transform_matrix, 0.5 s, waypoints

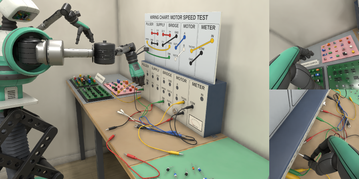R 636 -260 119, 33 23 -92, -35 -87 -35, 0, tips 16 37 124, 16 58 125, 7 45 63, -10 43 56, -22 42 51. L 512 113 353, 0 0 -100, -100 0 0, 96, tips 15 12 123, 21 -106 124, 4 -106 125, -13 -107 122, -28 -104 102. Base. Camera -320 -1164 510, 67 67 -31, 70 -71 -1
right matrix: 0.880 -0.345 0.326 0.636 -0.429 -0.873 0.233 -0.260 0.204 -0.345 -0.916 0.119; gripper: 0.000; thumb: 0.016 0.037 0.124; index: 0.016 0.058 0.125; middle: 0.007 0.045 0.063; ring: -0.010 0.043 0.056; little: -0.022 0.042 0.051
left matrix: 0.000 -1.000 0.002 0.512 -1.000 0.000 -0.004 0.113 0.004 -0.002 -1.000 0.353; gripper: 0.096; thumb: 0.015 0.012 0.123; index: 0.021 -0.106 0.124; middle: 0.004 -0.106 0.125; ring: -0.013 -0.107 0.122; little: -0.028 -0.104 0.102
base: 0.000 0.000 0.000

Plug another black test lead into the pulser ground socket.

right matrix: 0.880 -0.346 0.326 0.615 -0.429 -0.872 0.233 -0.253 0.203 -0.345 -0.916 0.118; thumb: 0.018 0.044 0.122; index: 0.017 0.049 0.123; little: -0.021 0.041 0.051
left matrix: 0.000 -1.000 0.000 0.512 -1.000 0.000 -0.001 0.112 0.001 0.000 -1.000 0.353
